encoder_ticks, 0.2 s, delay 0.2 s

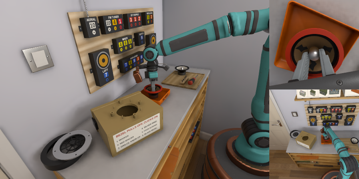R joints -7 2 106 0 72 -20, 657 70 884, 0 0 -100, -45 90 0, 23. Camera 377 824 1301, 43 -78 -46, -90 -43 -10
1972,2065,3256,2048,2867,1823,23

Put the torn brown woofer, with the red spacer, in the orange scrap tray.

1972,2066,3259,2048,2864,1817,33
